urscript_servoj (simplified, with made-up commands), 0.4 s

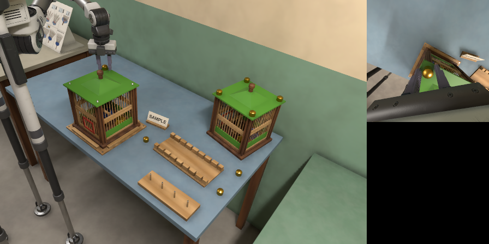R joints -42 110 81 143 71 80 -141, 484 -155 247, 1 0 -100, 65 -76 0, 33. Torso joints 676. Base. Camera -223 -1129 889, 63 46 -63, 63 -77 7
servoj([-0.7393, 1.9139, 1.4109, 2.4894, 1.2417, 1.3971, -2.4567])
rq_move(177)
set_torso([0.676])
set_base([0.000, 0.000, 0.0000])

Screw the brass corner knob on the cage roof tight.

servoj([-0.7491, 1.9774, 1.4282, 2.4889, 1.2133, 1.3378, -2.8694])
rq_move(221)
set_base([0.000, 0.000, -0.0001])
